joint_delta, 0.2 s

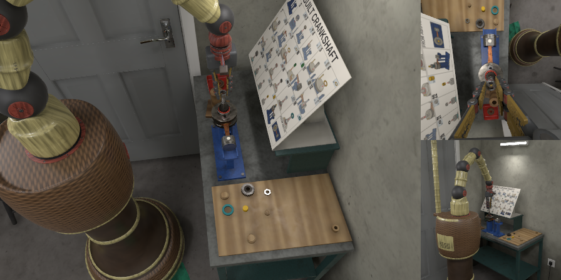R joints 0 18 31 93 0 39 -74, 589 -1 298, -1 0 -100, -96 28 1, 24. Torso joints 375. Base. Camera 302 -709 1096, 17 55 -82, 92 -39 -7

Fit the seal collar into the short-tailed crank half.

R500511506496500488500494 B500500500
